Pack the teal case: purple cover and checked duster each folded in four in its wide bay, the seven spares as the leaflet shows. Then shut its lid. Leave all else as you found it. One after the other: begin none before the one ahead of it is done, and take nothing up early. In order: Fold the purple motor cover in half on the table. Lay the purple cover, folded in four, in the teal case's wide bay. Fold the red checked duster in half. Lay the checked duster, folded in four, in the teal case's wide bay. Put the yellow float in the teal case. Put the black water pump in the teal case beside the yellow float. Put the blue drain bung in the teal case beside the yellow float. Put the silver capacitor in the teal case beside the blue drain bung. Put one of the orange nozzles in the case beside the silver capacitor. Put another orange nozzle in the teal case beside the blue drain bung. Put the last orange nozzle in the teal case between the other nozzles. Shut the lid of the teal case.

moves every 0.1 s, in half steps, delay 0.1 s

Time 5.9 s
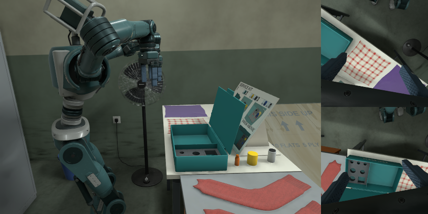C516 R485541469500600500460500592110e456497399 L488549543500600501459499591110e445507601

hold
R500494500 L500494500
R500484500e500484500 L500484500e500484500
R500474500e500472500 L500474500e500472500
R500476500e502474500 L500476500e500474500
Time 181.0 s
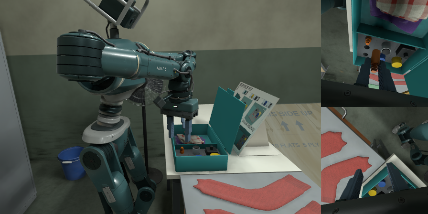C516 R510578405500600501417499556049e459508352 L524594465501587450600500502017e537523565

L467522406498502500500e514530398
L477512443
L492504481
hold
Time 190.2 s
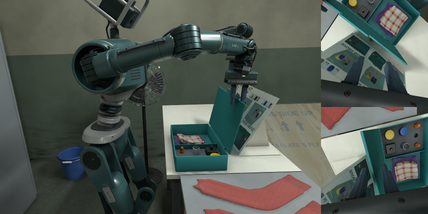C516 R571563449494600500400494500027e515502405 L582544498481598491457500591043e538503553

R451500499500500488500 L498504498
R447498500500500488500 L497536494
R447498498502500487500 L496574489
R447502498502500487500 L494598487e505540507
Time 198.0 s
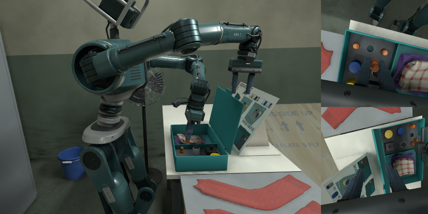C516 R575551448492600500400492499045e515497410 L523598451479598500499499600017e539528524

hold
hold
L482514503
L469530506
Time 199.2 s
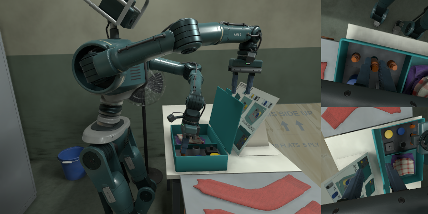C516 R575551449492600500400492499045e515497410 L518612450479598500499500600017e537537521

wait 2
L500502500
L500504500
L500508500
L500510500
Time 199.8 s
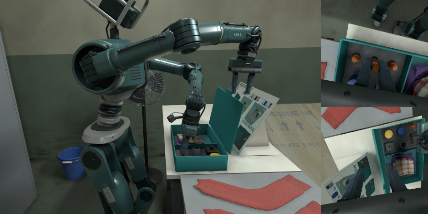C516 R575551449492600500400492499045e515497410 L518612450479598500499500600017e537537521

L500512500
L500512502
L500512502
L500512500
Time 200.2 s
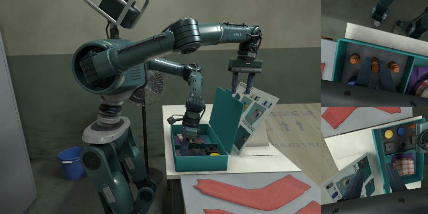C516 R575551448492600500400492499045e515497410 L518615450479598500499500600017e537538521

L500510500
L500510500e499498494
L500512500
L500510500
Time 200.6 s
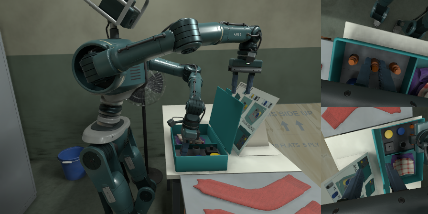C516 R575551449492600500400492499045e515497410 L518617450479598500499500600017e536539520

L500510500
L500510500
L500500500
hold
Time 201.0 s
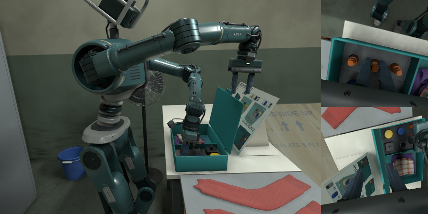C516 R575551449492600500400492499045e515497410 L518618450479598500499500600017e536540520

hold
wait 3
L500500500500500500510
L500500500500500500506
hold
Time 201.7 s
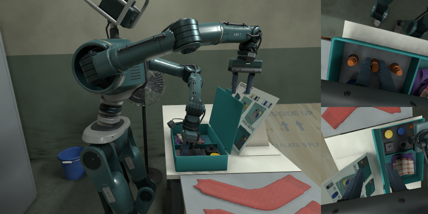C516 R575551448492600500400492499045e515497410 L518618450479598500499500600020e536540520

L498480500
L498448500
L504430509
R500500500500500500511 L507432525502500498509
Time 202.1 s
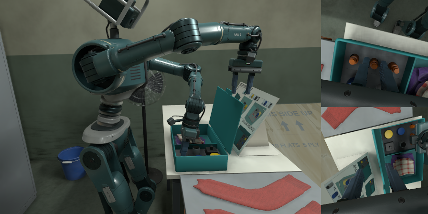C516 R575551448492600500400492499045e515497410 L518613450479598500499500600023e537537521

R499498506500510500500 L509446551
R497496515500526500515 L514460579501500496512e518458574
R496494523500536498500 L517468594501500494500
R496494523500538498512 L518470598501500494507
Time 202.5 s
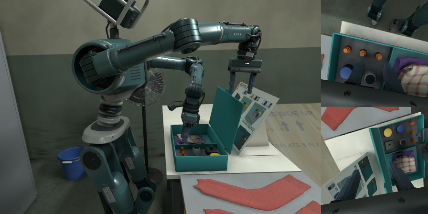C516 R575551450492600501401492508065e515497411 L520601460481598500499500600039e540529532

R496494521502538498500 L518470598501500494500
R496494521502538498513e498486502 L518470596501500494504
R496494521500538498500e497484507 L518470598501500494500
R496494523500538498513e498486509 L518470598501500494500
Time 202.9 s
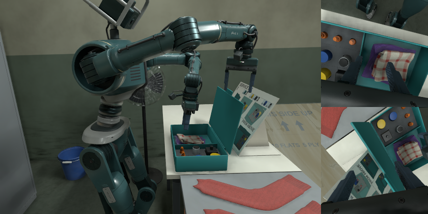C516 R574550454494600503407494536086e515496411 L524595481486599500499500600050e540522553

R496496523500538498500 L518472598501500494500
R496494521500538498505 L520470598501500494500
R495494519500538500500 L520470598503500493500
R496492521500538500500 L520468598503500493500
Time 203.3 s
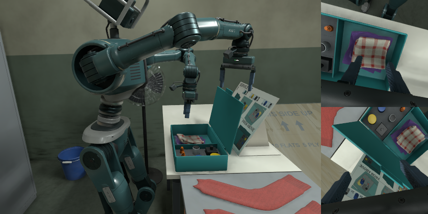C516 R573548459497600503420495560102e515493413 L528588502491600499499500600050e533517575

R496494521500538498500 L518470596501500494500e433482588
R496494521500538498500 L518470596501500494500
R495494519500538498500 L518470598501500492500
R498494521498538498500e495484519 L518468598501500492500
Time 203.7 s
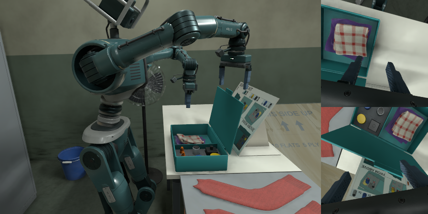C516 R572547464499600503441497580102e514491415 L531582523496600500499500600050e518513595

R496494521498538500500 L513478573
R496494521498538500500 L506490533
R497494519500538500500 L503498506502500500500
R497496519500538498500 L502500498
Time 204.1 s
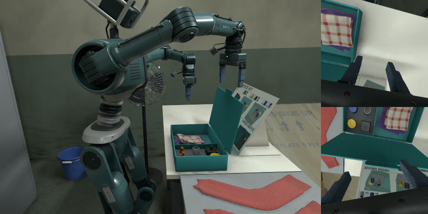C516 R571545468500600502466498594102e514489420 L534577538500600499499501600050e504515606

R495494519498538498500
R494494521498538500500e496488523
R497496515498528500500
R499498506500514500500
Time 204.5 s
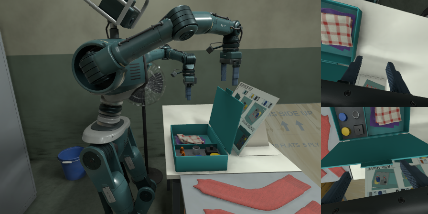C516 R571544473501600500493500600102e513487424 L534577538500600500499500600050e505515606

hold
hold
R500504500500500500497
R500522500
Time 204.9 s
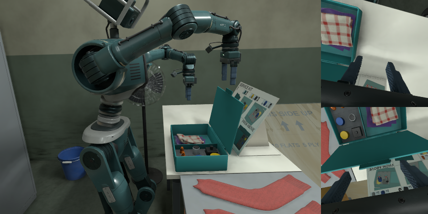C516 R571544473502600500500500600102e513486425 L534577537500600500499500600050e505514606

R500542500500500500497
R498552500
R500548500
R500530500
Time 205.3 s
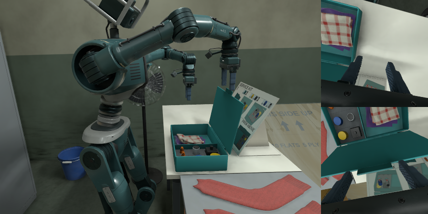C516 R570551474502600500500500600096e514489423 L534577537500600500499500600050e505515606

hold
hold
R500500500500500500497
hold
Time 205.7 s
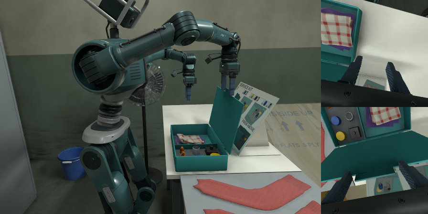C516 R570555474502600500500500600096e515491423 L534577537500600500499500600050e505514606

R500500500500500500497
hold
R500498500500500500497
hold
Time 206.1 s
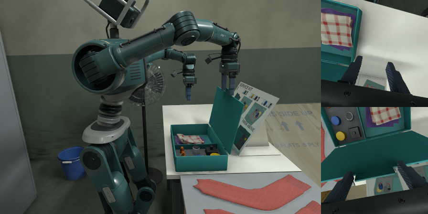C516 R570555474502600500500500600091e515491423 L534577537500600500499500600050e505514606

R500500500500500500497
hold
R500500500500500500497
hold
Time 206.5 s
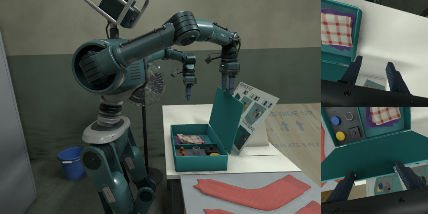C516 R570555474502600500500500600085e515491423 L534577537500600500499500600050e505514606

R498500502500500500497
hold
R499500504500500500497
hold
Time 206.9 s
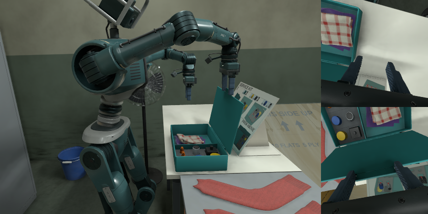C516 R570555473502600500500500600080e515491423 L534577537500600500499500600050e505514606

R494500503
R464498503501500496500e485470476
R429496501501500492500e472450456
R409500501501500492500e467448451
R407508501501500492500
